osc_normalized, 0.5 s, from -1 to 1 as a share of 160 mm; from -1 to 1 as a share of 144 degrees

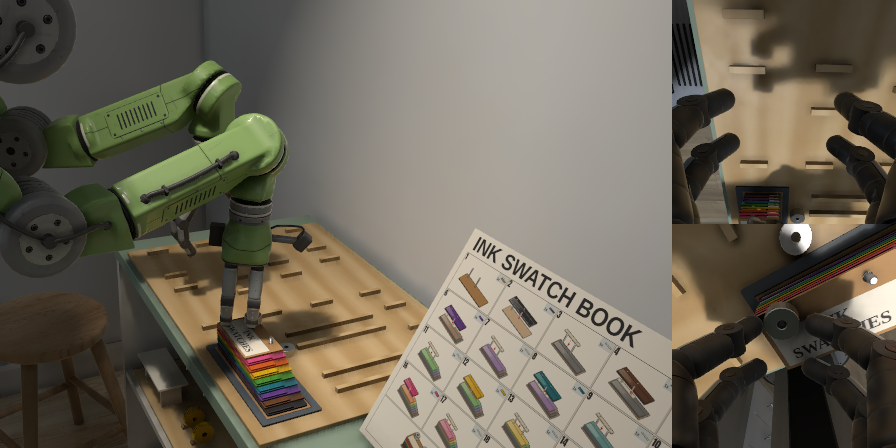R 368 -130 813, -7 3 -100, -43 -90 0, 28, tips 18 -22 147, 18 22 146, -18 21 147, -18 -21 147. L 396 64 843, 0 0 -100, 100 0 0, 69, tips 18 42 147, 18 -42 147, -18 -42 147, -18 42 147. Base. Camera -11 -1059 1368, 46 80 -38, 88 -48 5

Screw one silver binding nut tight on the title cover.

[-0.006, -0.018, -0.002, 0.001, 0.000, 0.074, 0.56, 0.000, 0.000, 0.000, 0.000, 0.000, 0.000, 0.000, -0.006, 0.001, 0.000, 0.006, 0.001, 0.000, 0.000, 0.000, 0.000, 0.000, 0.000, -0.10, 0.000, 0.000, 0.000, 0.000, 0.000, 0.000, 0.000, 0.000, 0.000, 0.000, 0.000, 0.000, 0.000, 0.000, 0.000]
